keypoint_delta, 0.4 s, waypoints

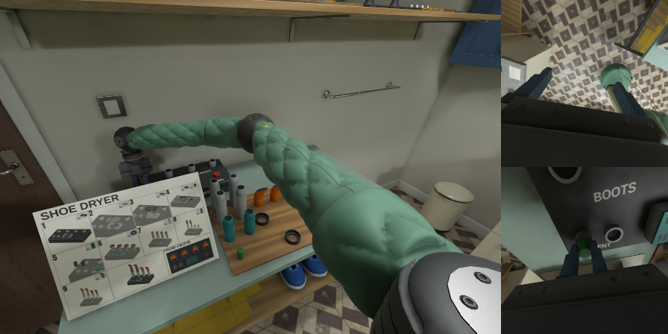R -432 552 688, 9 98 -18, 90 0 44, 21. L -830 121 -110, 0 100 0, 81 0 58, 110. Base. Head -35 33. Camera 660, 0 54 84, 100 -1 0

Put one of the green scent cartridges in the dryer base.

R501509498508501507489502498 L501500499 B500500500 E500500
